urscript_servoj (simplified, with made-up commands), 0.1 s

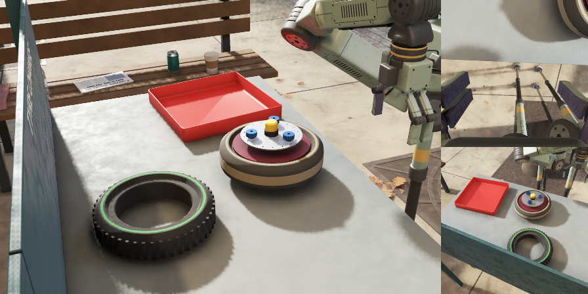R joints 37 117 -50 118 -46 107 -81, 464 175 1059, 0 0 -100, 0 -100 0, 120. Torso joints 574. Camera 1087 923 1547, -28 -82 -49, -94 34 -4
servoj([0.6384, 2.0423, -0.8718, 2.0643, -0.7942, 1.8661, -1.4217])
rq_move(0)
set_torso([0.574])

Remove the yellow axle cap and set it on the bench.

servoj([0.6380, 2.0457, -0.8677, 2.0654, -0.7904, 1.8657, -1.4171])
